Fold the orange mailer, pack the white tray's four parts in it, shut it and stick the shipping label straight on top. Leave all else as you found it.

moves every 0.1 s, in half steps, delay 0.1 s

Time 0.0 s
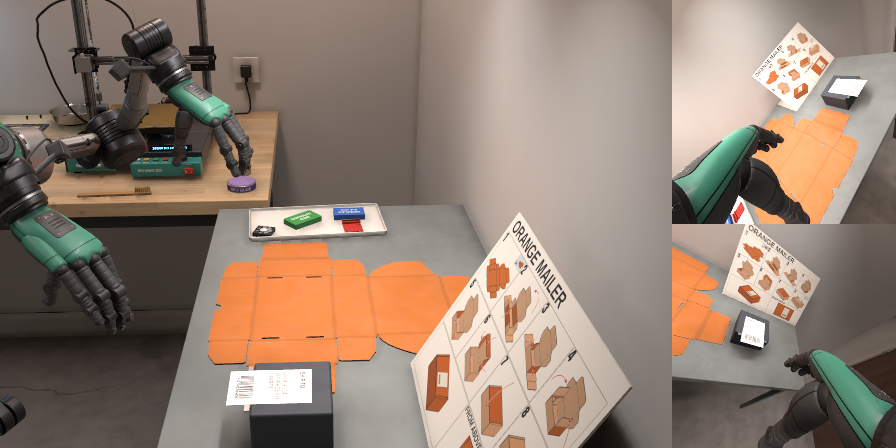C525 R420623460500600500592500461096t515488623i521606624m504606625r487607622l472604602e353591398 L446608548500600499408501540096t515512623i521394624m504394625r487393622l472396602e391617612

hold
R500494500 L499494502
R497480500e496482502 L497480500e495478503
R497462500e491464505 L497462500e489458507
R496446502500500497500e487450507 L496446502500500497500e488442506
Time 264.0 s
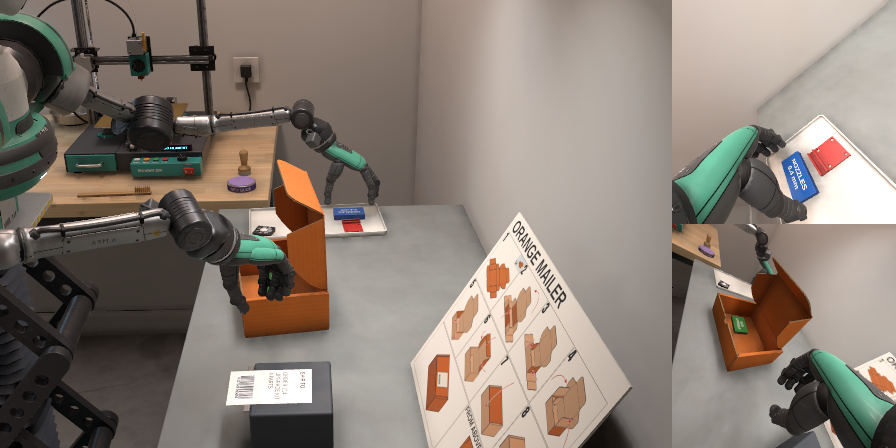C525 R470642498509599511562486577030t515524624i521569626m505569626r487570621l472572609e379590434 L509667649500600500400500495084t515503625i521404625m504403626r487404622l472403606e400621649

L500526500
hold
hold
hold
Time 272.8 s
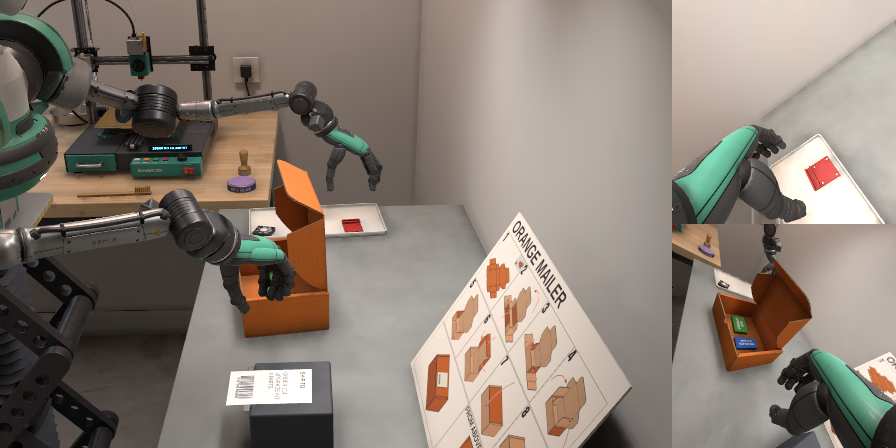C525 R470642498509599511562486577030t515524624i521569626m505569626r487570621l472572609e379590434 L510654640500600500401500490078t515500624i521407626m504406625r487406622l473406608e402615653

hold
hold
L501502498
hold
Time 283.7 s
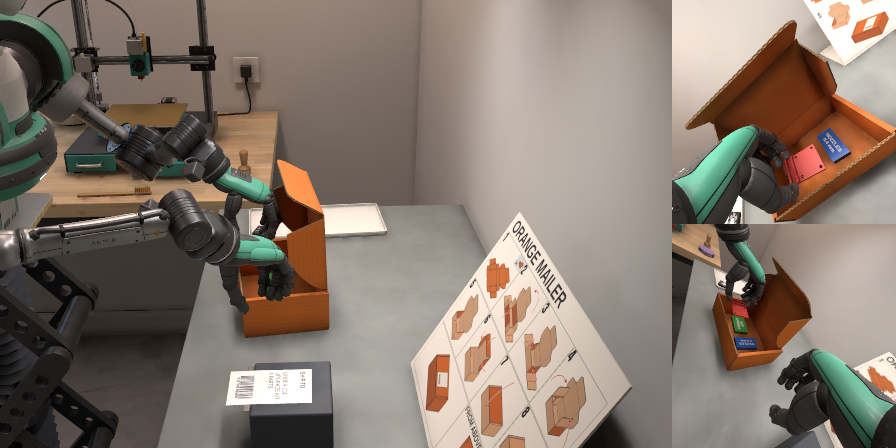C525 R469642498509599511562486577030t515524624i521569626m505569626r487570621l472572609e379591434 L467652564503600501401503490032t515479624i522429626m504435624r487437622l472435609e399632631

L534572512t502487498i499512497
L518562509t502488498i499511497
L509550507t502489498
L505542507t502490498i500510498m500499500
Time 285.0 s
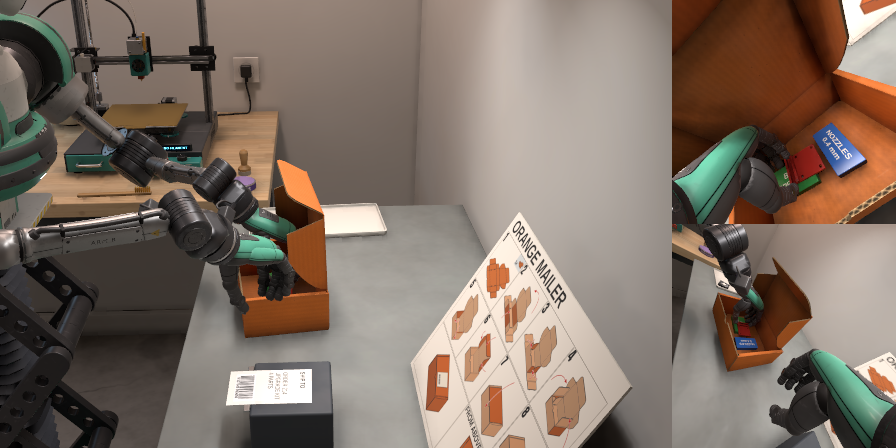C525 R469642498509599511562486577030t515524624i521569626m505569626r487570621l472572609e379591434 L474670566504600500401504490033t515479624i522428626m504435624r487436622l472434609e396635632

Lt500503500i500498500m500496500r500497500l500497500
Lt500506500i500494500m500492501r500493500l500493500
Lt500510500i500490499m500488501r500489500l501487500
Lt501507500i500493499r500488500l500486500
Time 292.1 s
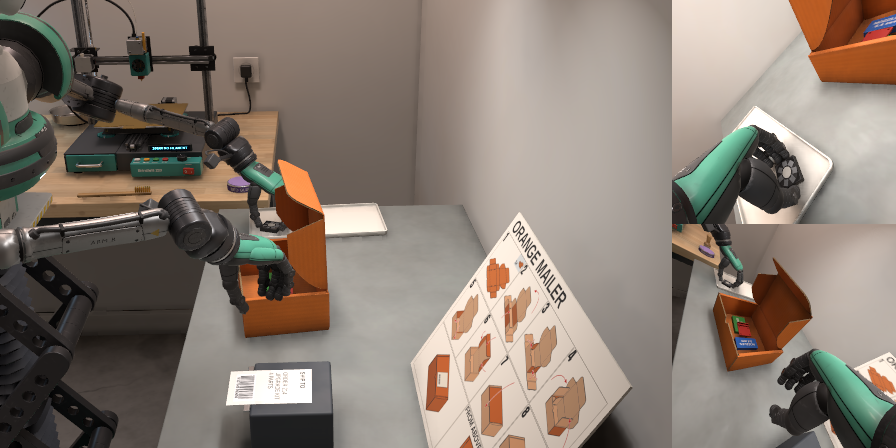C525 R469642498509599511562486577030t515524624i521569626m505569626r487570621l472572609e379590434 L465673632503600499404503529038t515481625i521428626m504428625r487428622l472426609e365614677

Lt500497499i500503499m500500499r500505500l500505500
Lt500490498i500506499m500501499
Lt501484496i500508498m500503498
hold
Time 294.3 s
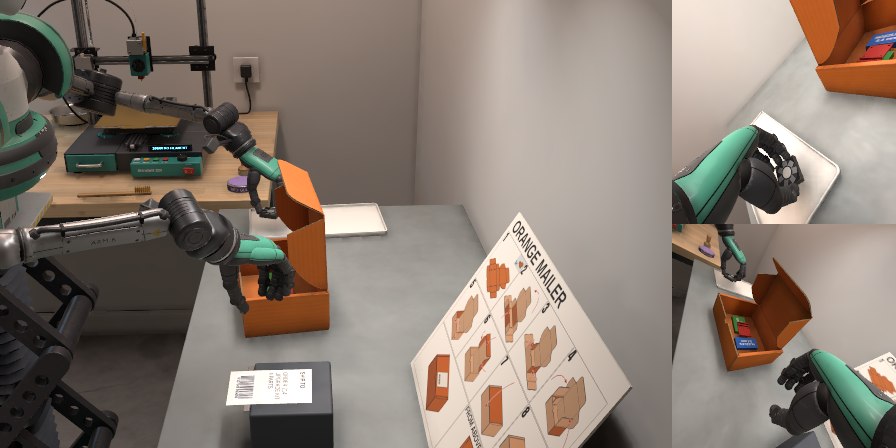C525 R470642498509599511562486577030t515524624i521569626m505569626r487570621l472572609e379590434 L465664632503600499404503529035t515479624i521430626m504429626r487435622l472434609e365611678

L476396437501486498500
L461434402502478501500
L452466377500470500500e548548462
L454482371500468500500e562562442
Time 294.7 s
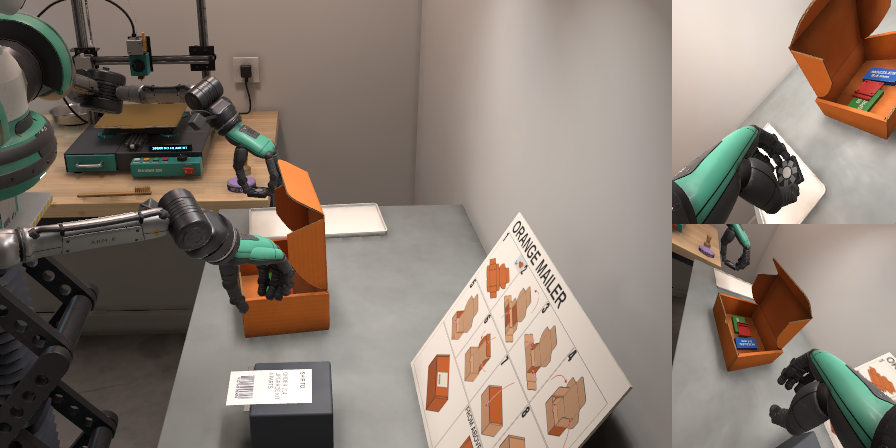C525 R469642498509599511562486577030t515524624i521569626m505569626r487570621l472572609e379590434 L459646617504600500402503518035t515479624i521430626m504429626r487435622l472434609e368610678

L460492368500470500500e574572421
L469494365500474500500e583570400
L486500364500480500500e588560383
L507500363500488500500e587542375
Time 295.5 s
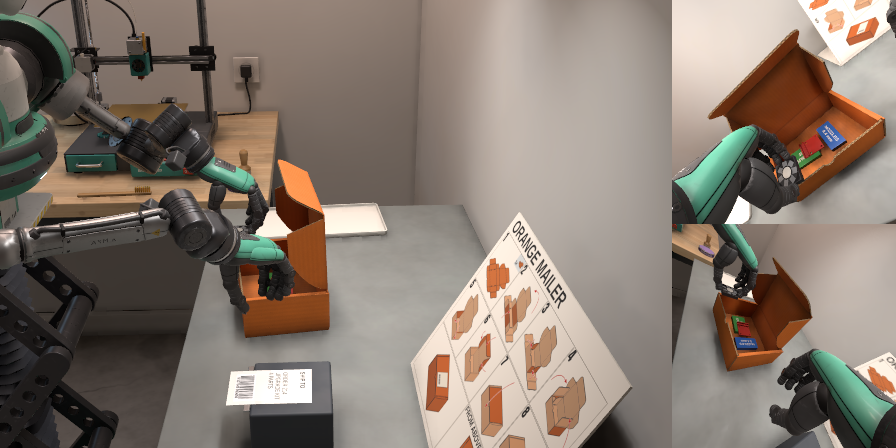C525 R470642498509599511562486577030t515524624i521569626m505569626r487570621l472572609e379590434 L457646559503600501400503492035t515479624i521430626m504429626r487435622l472434609e402629631

L562526406e533486411
L581546444
L579566478
L559576496
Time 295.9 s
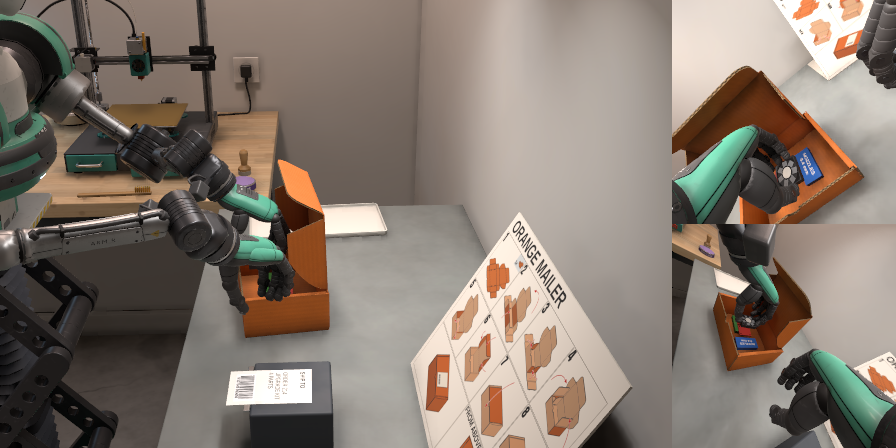C525 R469643498509599511562486577030t515524624i521569626m505569626r487570621l472572609e379591434 L471653545503600502401503490035t515479624i521430626m504429626r487435622l472434609e407627616

L535576505
L519564505498500499500
L509554505
L505546504
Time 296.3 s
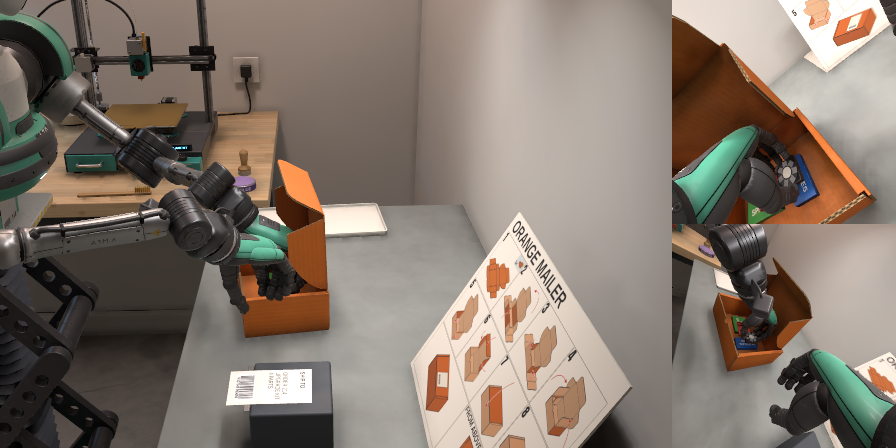C525 R469642498509599511562486577030t515524624i521569626m505569626r487570621l472572609e379590434 L476667545503600501401503490035t515479624i521430626m504429626r487435622l472434609e405629615

L502528504
hold
hold
hold
Rt500497501i500503500m499503500r500502500l500503500 L499504502t502488498i499508498m501505498
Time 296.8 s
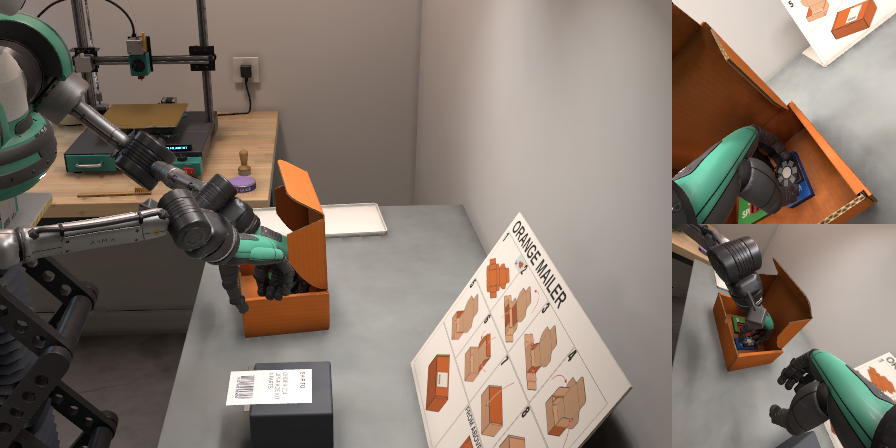C525 R469642498509599511562486577030t515524624i521569626m505569626r487570621l472572609e379590434 L476670545504600501401504490035t515479624i521430626m504429626r487435622l472434609e404630615

Rt500492501i500508500m499508500r500508500l500508500 L499502502t501496500i500503500m500502500
Rt500489500i500511500m500511500r500511500l500511500 L499500502t500501500i500499500m500499500r500499500l500499500
L497492500t500501500i500499500m500498500r500498500l500498500
L490458500t500502500i500498500m500498500r500497500l500497500e511488506
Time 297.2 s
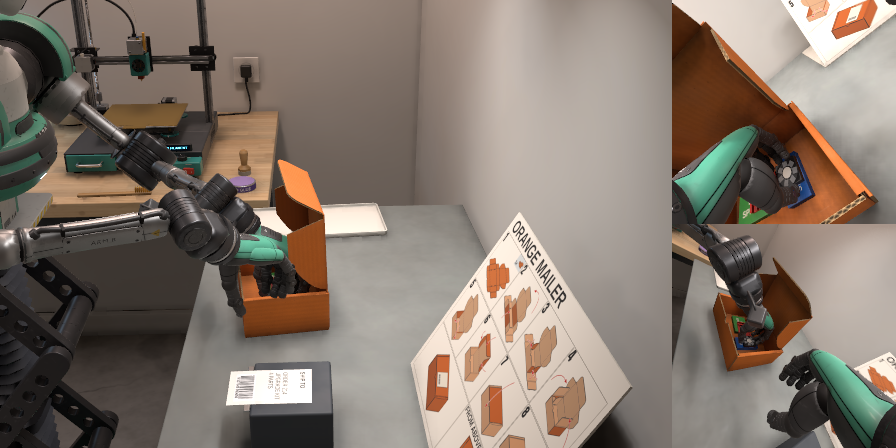C525 R470643498509599511562486577051t515514625i521580626m504580626r487581621l472583609e379591434 L476669545503600501401503490039t515481624i521428626m504427626r487434622l472433609e404630615

Ri500502500 L480420497t500502500i500498500m500498500r500497500l500497500e517482508
L460402502t500505500i500494500m500495500r500493500l500493500e513484513
R498494506500504500500 L442412512t500509500i500489500m500490500r500485500l500483500
R490470541495518506500 L431430535497502500500t500513500i500485500m500486500r500479500l500480499
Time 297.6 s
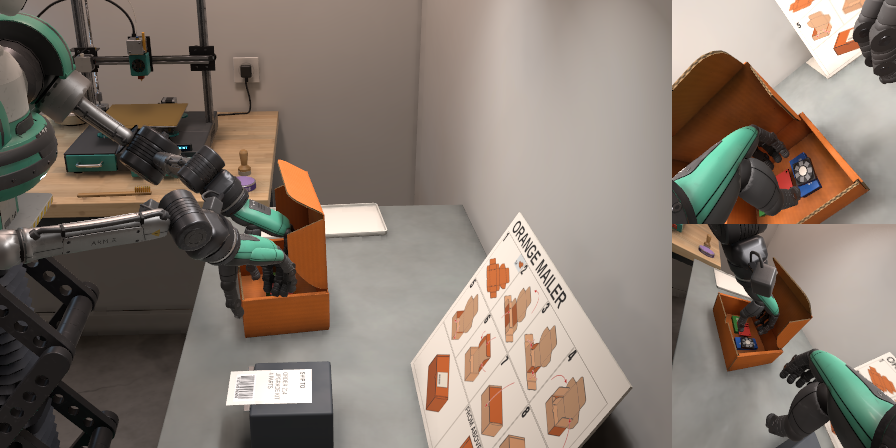C525 R469642499509599511563486577054t515513624i521581626m504581626r487582621l472583609e379590434 L469652546504600501401504490050t515486624i521421626m504421626r487425622l472423610e406628618

R482444583493536512500 L427452557492506501500t500513500i500486500m500486500r500482500l500483497
R478424611492546514500 L440476595485514503500r500489499l500492498
R479418616490552513500 L462492628478520503500i500497499m500496499e425512648
R480416617489554514500 L477500648473524502500t500501500l500499500e401496669
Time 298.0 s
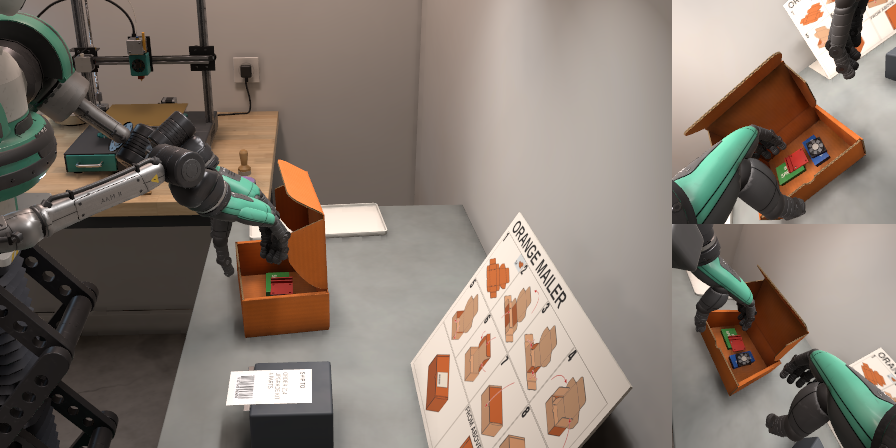C525 R466631514503600505580494560054t515512624i521581626m504581626r487582621l472583609e384593436 L458646559504600493400503497076t515499625i521408626m504408626r487408622l472406607e401631631

R482418619490554515500 L480502650470524502500e382472667
R489422619492548514500 L485506647469526503500
R498428621491540511500 L499508642465526505500
R514442626494526508500 L545516607457526509500
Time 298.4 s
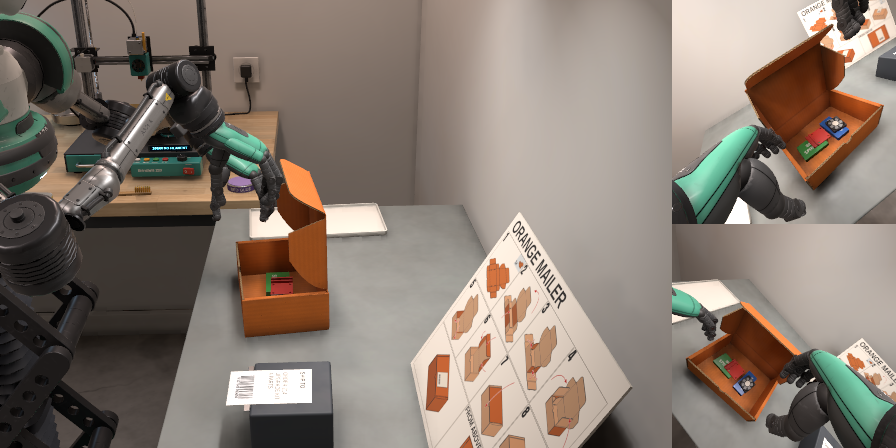C525 R463615538495600500596505528054t515512624i521581626m504581626r487582621l472583609e409599454 L454647588499596472401503514076t515499625i521408625m504407625r487407621l472406607e378626663

R533456629498512503500e582466635 L597526567448522514500
R546470616499504502500e557464617 L623532532448518517500
R548478600 L620532514453516517500
R551486590 L600526500462514516500
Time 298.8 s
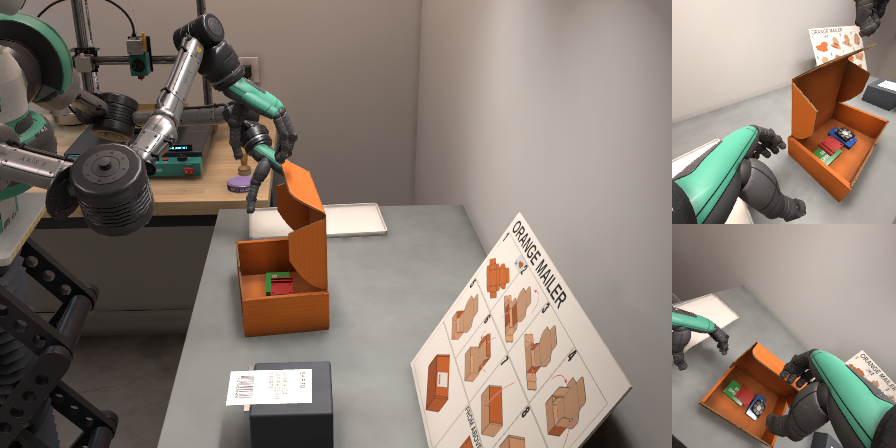C525 R469606563491600497598509519054t515512624i521581626m504581626r487582621l472583609e427593481 L472651600485581443404501528076t515499625i521408625m504407625r487407621l472406607e376623668

R576504578 L558514495477508510500
R592520561
R566520532 L500502497500500500500
hold
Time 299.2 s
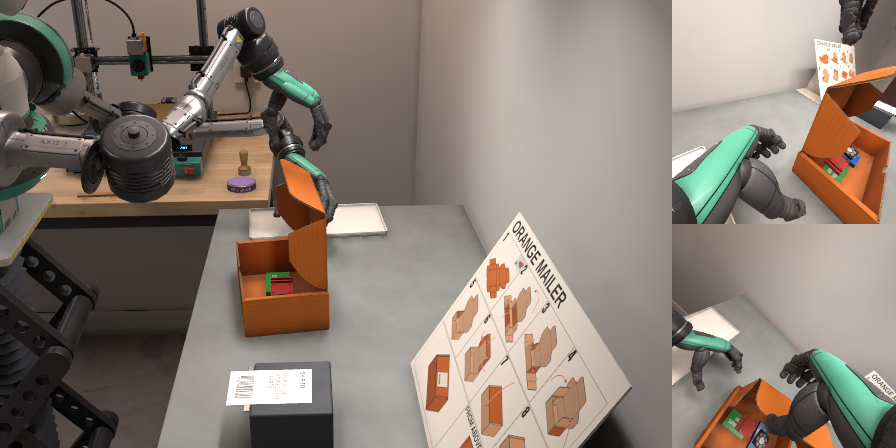C525 R484607578491600497598510519054t515512624i521581626m504581626r487582621l472583609e431588500 L482654600477571433405500532076t515499625i521408625m504407625r487407621l472406607e388626657

L498500496500500500500
R501502496
R504508498 L500504490
R517530504 L507524457
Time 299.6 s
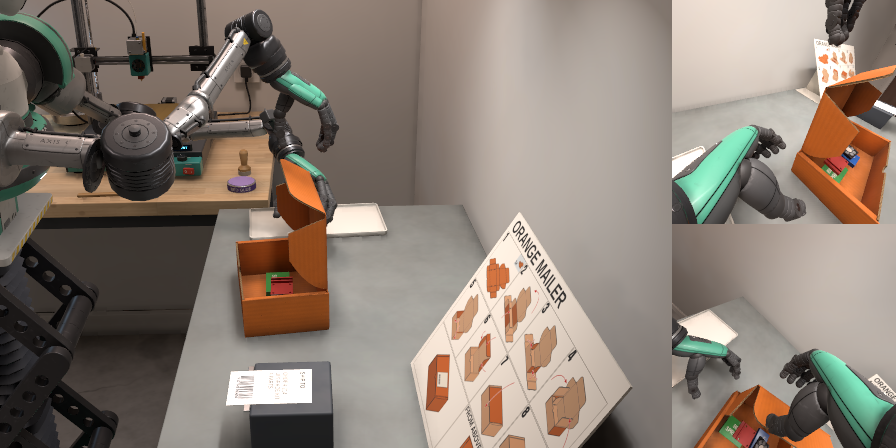C525 R485608578492600498598508519054t515512624i521581626m504581626r487582621l472583609e431588502 L482654599477571433405500532076t515499625i521408625m504407625r487407621l472406607e388626657

R523548503 L509540425
R497550498503498493500 L500538420500498500500
R462538490505498484500e492534450 L489524443
R433532488505500478500e487534439 L487512469
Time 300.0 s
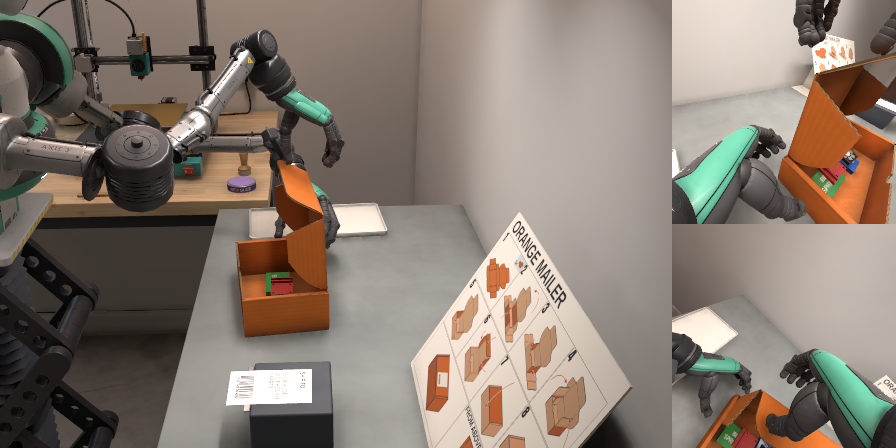C525 R487616578495600499598505520054t515513624i521581626m504581626r487582621l472583609e431592501 L483661587477571433405500532076t515499625i521408625m504407625r487407621l472406607e390629651

R428532488503500477500
R431538491505500478500t499500500
R436544490505500478500
R442552489505500478500
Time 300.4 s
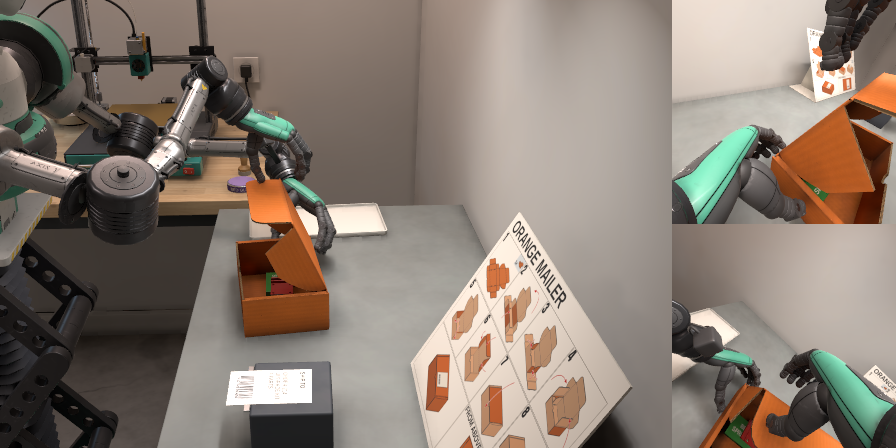C525 R473623576511599503597488520053t515513624i521581626m504581626r487582621l472583609e428599489 L481661584478571433405500531076t515499625i521408625m504407625r487407621l472406607e389630651

R445558489503500477500t500499500
R451564491503500477500
R463564496503500480500t500498500m500500499
R488558498503500487500e486522486
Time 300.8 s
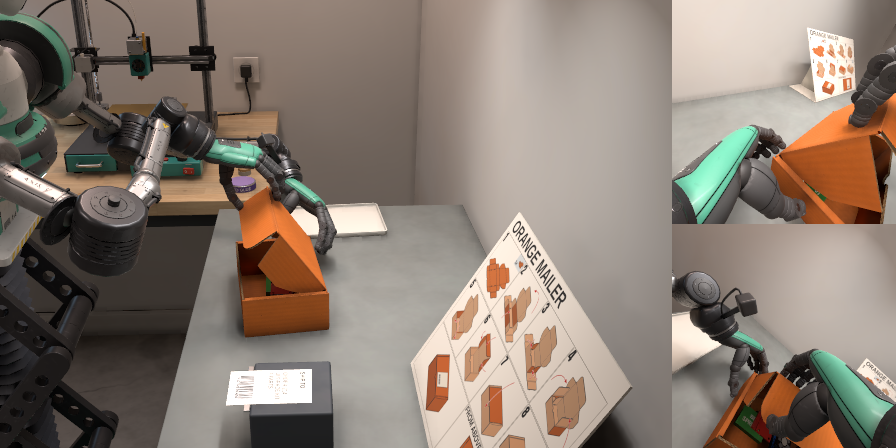C525 R463635574528596506594472519055t515511624i521582626m504582626r487582621l472583609e423607482 L481661584478571433405500531076t515499625i521408625m504407625r487407621l472406607e389630651

R514546501
R535532505501500496500t501503500r500498500l500498500
R539522506t501508500i500497500m500498500r500495500l500495500
R527514504500500497500t501510500i500496500
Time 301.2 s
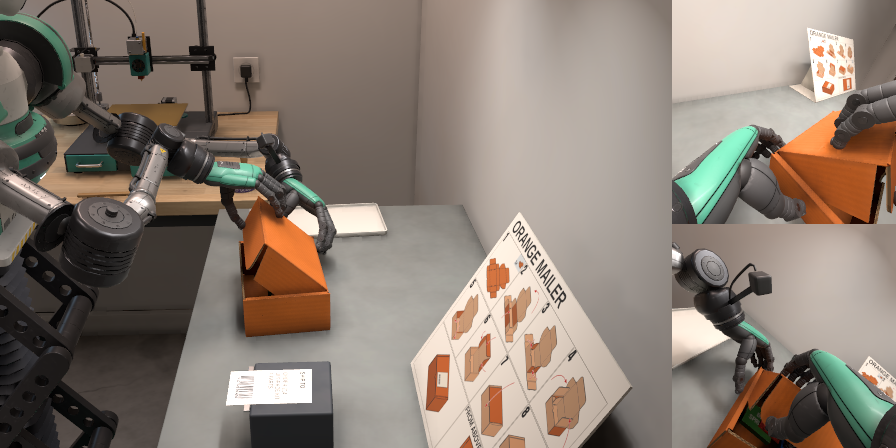C525 R466643574533594507592466519057t515510624i521582626m504582625r487581621l472582609e421611480 L481661585478571433405500531077t515499625i521407625m504407625r487407621l472406607e389630651

hold
Rt500507499i500497499m500497500r500497500l500498500 Li500502501
Rt500506499i500496499r500497500l500497500
R502504501t500503500i500498500 Li500503501
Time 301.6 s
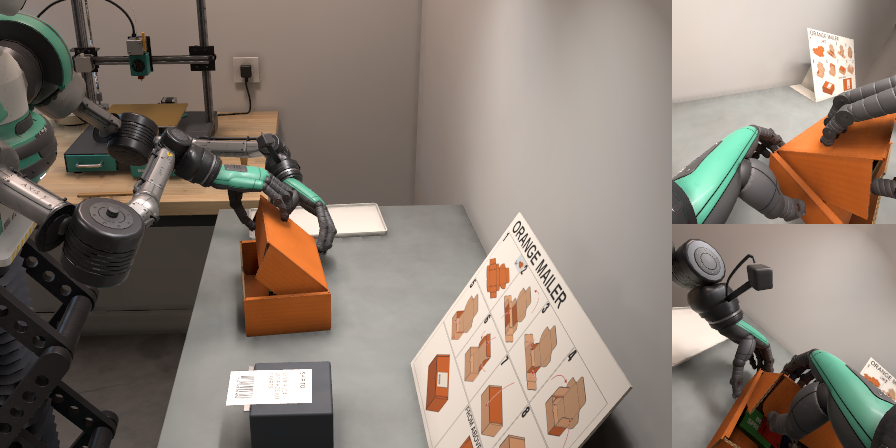C525 R468644575534594507592466519048t515516624i521579625m504579625r487576621l472578609e421611481 L481661585478571433405500531077t515499625i521406625m504407625r487407621l472406607e389630651

R505520504499504507500t500502500m500499500r501500500
R505536504497506513500t500501500i500499500 L498500499i501503500
R498544503t501502500m500501500
R486542499499502504500t502502500i500499500r499501500 Li501504500
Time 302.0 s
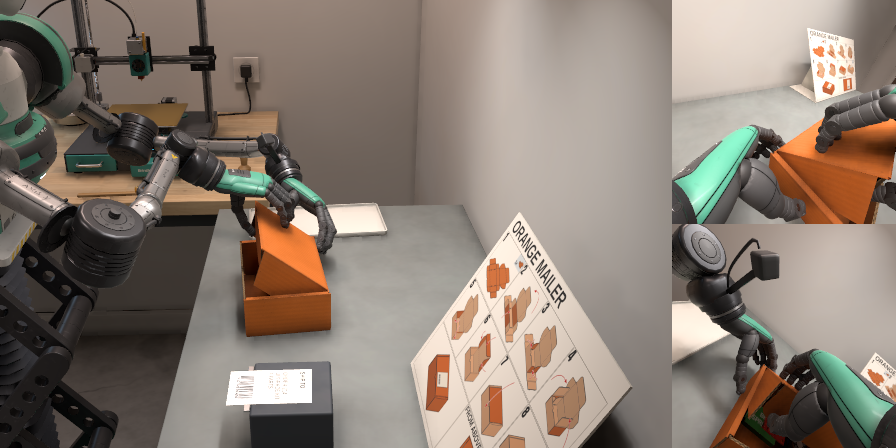C525 R469648575529596505594471517052t514513624i521579625m504579625r488576621l472576609e421612483 L481661585478571433405500531077t515499625i521406625m504407625r487407621l472406607e389630651

R470528496500500510500i500499500m500499500e494508498
R465516493497500520500e498498496 Li500504501
R474512484493500538500i500499500e504490498
R486518479490502554500t500506500i500497500e506490502 Li500499500
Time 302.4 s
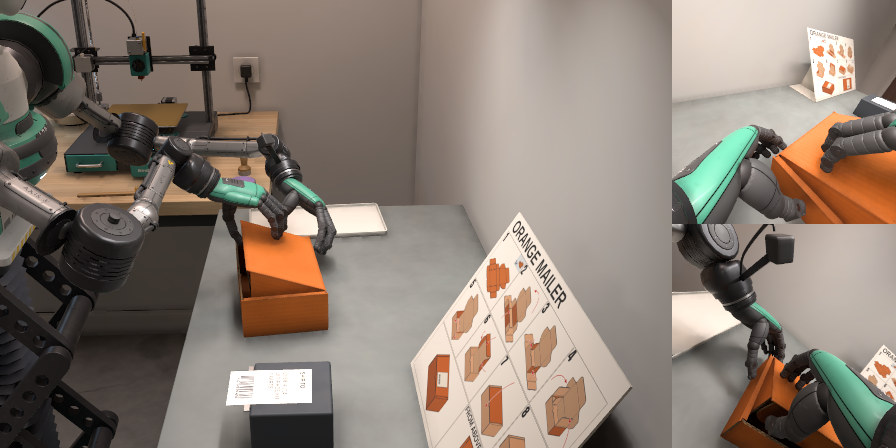C525 R463652574521598504596478517058t516510624i521581625m504584625r487577621l472576609e420614483 L481661584478571433405500531075t515499625i521410626m504407625r487407621l472406607e389630651

R495526483492502552500t500512500i500494500m500492500e507494508
R497532490494500539500t500516499i500492500r500499500 Li500498499
R498526496497500523500t500513499i500495500
Rt500494500i500505500m499502500r500505500l500508500
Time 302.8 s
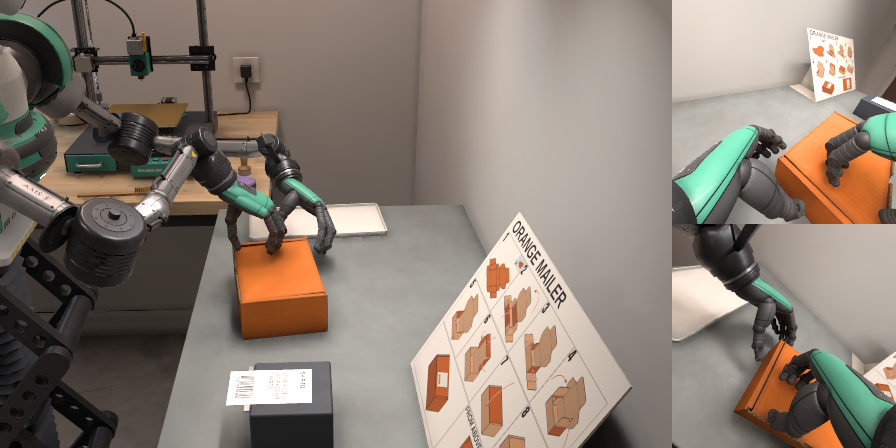C525 R462656572492600500598508517041t515522624i521576625m504578625r487577621l472576609e421612484 L481661584478571433405500531076t515499625i521408625m504407625r487407621l472406607e389630651

R493514499i500506500m499504500
Ri500506500
Ri500506501
Rm500502501
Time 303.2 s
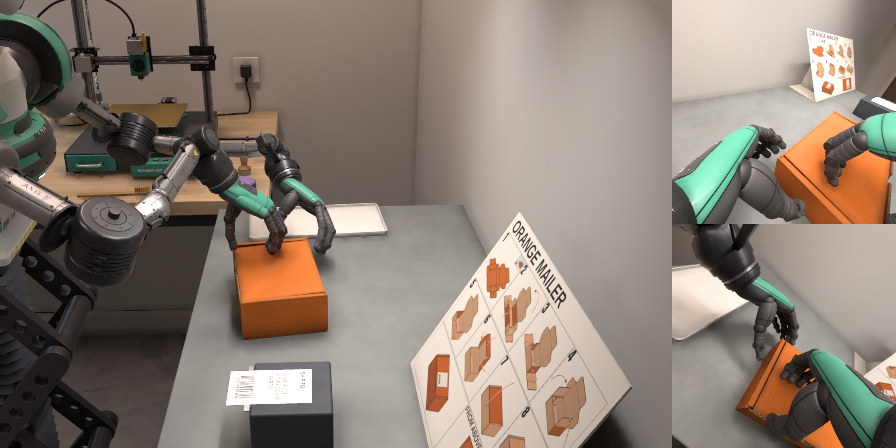C525 R461656572492600499598508517053t515513624i521579625m504581624r487582621l472584609e421612484 L481661584478571433405500531076t515499625i521408625m504407625r487407621l472406607e389630651

R503502500500500500500i500506501
R503502500
Rm500501501
Ri501504500m500500501
hold
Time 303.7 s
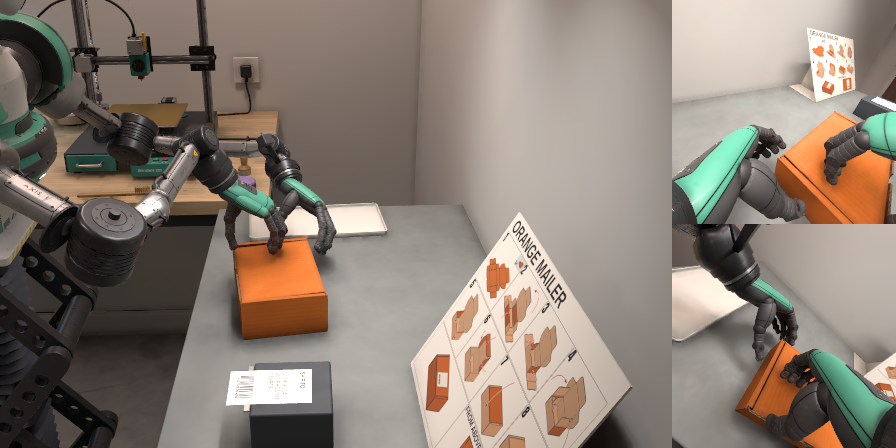C525 R461655572492600500598508517055t515512624i521582626m504582625r487582621l472584609e421612484 L481661584478571433405500531076t515499625i521408625m504407625r487407621l472406607e389630651

R500506500498500503500
R500514500498500506500
R498520499497500507500
Ri500502500
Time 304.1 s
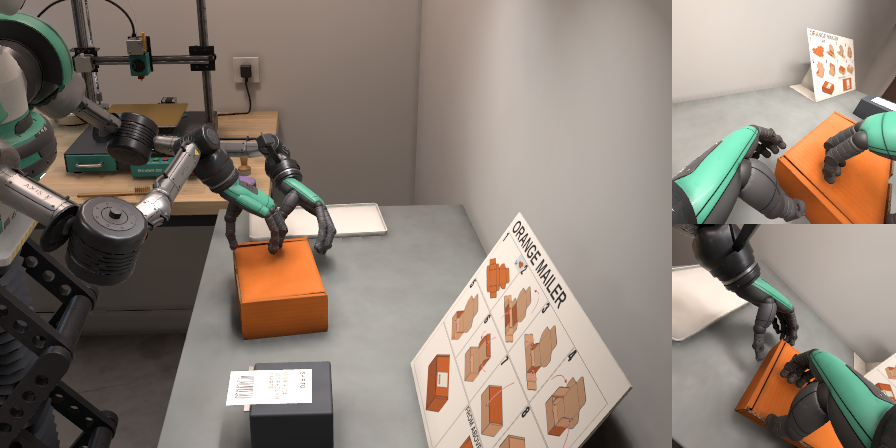C525 R462655572492600499598508517055t515512624i521583625m504581625r487582621l472584609e422612485 L481661584478571433405500531076t515499625i521408625m504407625r487407621l472406607e389630651

Ri500501500
hold
Ri500500501
R497508498t500505500i500496501m500496500r500496500l500496500 L504494511t500496500i500506500m500505500r500505500l500504501
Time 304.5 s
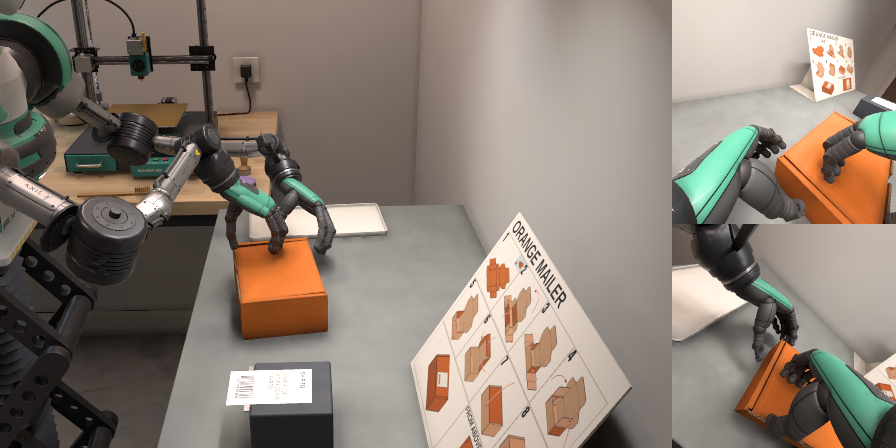C525 R462655572492600499598508517054t515512624i521583625m504581625r487582621l472584609e422612485 L481661584478571433405500531076t515499625i521408625m504407625r487407621l472406607e389630651

R494476495t500510500i500490500m500490500r500490500l500490500 L508478542t500491500i500507500m500510500r500506500
R497446478499496504500t500511500i500488500m500489500r500489500l500489500 L504458562505500497500t500491500i500507500m500505500r500506500l500507501
R508432445502488494500t500504500i500493500m500495500r500495500l500496500 L481438556520498488500t500496500i500505500m500505500r500505500l500506501
R514444409504482488500t499503500i500495500m500497500r500497500l500497500 L453426527535494479500t500501500i500501500m500500501r500505500
